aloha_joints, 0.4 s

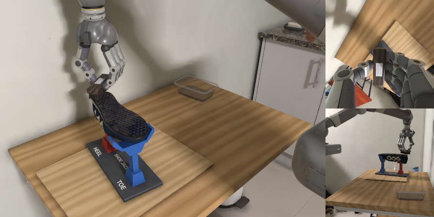R joints -40 53 -33 60 1 88 124, 704 283 243, 0 0 -100, -76 -65 0, 28, tips 0 -28 175, 30 23 178, 0 24 177, -30 24 177. Torso joints 782. Base. Camera -42 613 588, 70 -52 -49, -60 -80 -1
[-0.693, 0.922, -0.569, 1.045, 0.012, 1.537, 2.167, 0.18, 0.000, -0.028, 0.175, 0.030, 0.023, 0.178, 0.000, 0.024, 0.177, -0.030, 0.024, 0.177, 0.782, 0.000, 0.000, 0.000]

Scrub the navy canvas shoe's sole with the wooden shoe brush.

[-0.570, 1.088, -0.553, 0.719, -0.030, 1.716, 2.118, 0.09, 0.000, -0.005, 0.167, 0.030, 0.010, 0.173, 0.000, 0.009, 0.173, -0.030, 0.012, 0.173, 0.782, 0.000, 0.000, 0.000]
